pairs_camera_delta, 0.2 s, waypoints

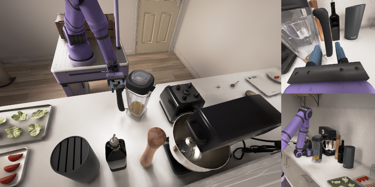R -126 -28 687, 25 74 -62, -96 13 -23, 40. Camera 1580, 9 -65 -75

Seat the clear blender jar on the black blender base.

position x=+12 y=+33 z=-23 rotation rx=+0.0 ry=-0.5 rz=-0.6
